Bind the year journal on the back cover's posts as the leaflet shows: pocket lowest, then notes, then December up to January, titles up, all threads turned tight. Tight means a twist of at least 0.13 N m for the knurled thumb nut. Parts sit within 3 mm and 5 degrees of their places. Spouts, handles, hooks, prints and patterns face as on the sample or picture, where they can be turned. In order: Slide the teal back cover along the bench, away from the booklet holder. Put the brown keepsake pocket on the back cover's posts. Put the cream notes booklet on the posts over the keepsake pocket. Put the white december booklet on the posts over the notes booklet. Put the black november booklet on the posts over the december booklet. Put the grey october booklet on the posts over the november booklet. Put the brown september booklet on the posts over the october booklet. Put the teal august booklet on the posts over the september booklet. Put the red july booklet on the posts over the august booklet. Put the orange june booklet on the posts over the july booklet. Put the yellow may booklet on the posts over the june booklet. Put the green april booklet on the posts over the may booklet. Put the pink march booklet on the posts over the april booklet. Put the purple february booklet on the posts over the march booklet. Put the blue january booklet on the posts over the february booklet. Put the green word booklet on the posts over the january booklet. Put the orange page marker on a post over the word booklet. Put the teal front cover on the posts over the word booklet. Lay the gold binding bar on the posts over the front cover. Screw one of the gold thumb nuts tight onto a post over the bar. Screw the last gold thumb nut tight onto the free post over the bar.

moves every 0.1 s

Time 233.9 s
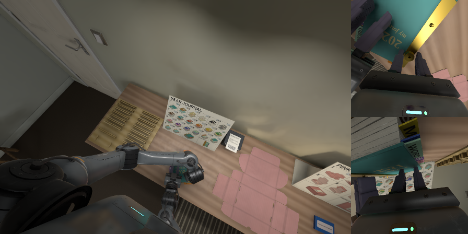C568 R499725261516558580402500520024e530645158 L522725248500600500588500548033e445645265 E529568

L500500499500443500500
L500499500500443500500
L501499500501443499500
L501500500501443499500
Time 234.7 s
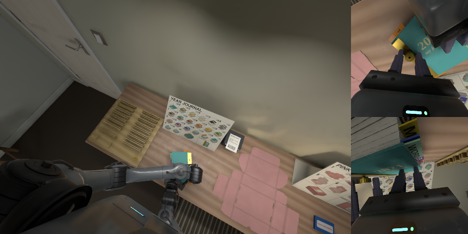C568 R499725261516558580402500520024e530645158 L522725248500600500436500577033e435649246 E529568

L500500500500443500500
L500500500500443500500
L500500500501447500500
L500500499501468500500
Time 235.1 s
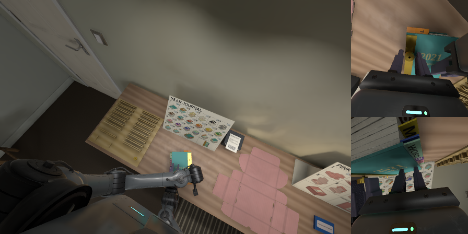C568 R499725261516558580402500520024e530645158 L522725248500600500400500501033e435649241 E529568

L500500500501489500500
hold
hold
L500500500500501500495
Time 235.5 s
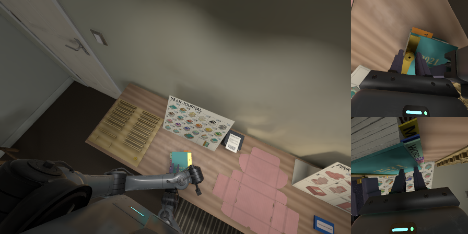C568 R499725261516558580402500520024e529645158 L522725248500600500400500491033e435649240 E529568

hold
hold
hold
L500500500500500500495
